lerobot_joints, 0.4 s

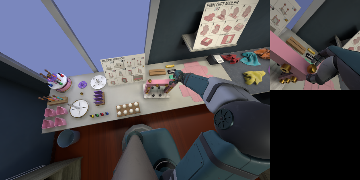R joints -62 34 106 2 -14, 333 528 274, 15 -4 -99, 29 96 1, 36, tips 15 21 124, 23 72 125, 7 72 125. Torso joints 766. Base. Head 80 67. Camera -50 231 913, 7 38 -92, 99 -17 0
{"j1.pos": -62.0, "j2.pos": 34.2, "j3.pos": 105.8, "j4.pos": 1.7, "j5.pos": -14.1, "grip.pos": 38, "thumb_x.pos": 15.1, "thumb_y.pos": 21.2, "thumb_z.pos": 124.4, "index_x.pos": 23.5, "index_y.pos": 72.4, "index_z.pos": 125.2, "middle_x.pos": 6.6, "middle_y.pos": 72.4, "middle_z.pos": 125.0, "t1.pos": 765.9, "forward.pos": 0.0, "left.pos": 0.0, "turn_left.pos": 0.0, "pan.pos": 80.1, "tilt.pos": 67.0}

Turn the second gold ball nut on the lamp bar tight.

{"j1.pos": -63.8, "j2.pos": 33.2, "j3.pos": 111.7, "j4.pos": -10.2, "j5.pos": -41.9, "grip.pos": 37, "thumb_x.pos": 14.5, "thumb_y.pos": 21.6, "thumb_z.pos": 124.5, "index_x.pos": 23.4, "index_y.pos": 72.4, "index_z.pos": 125.2, "middle_x.pos": 6.6, "middle_y.pos": 72.2, "middle_z.pos": 124.9, "t1.pos": 765.9, "forward.pos": 0.1, "left.pos": 0.0, "turn_left.pos": 0.0, "pan.pos": 80.0, "tilt.pos": 67.0}
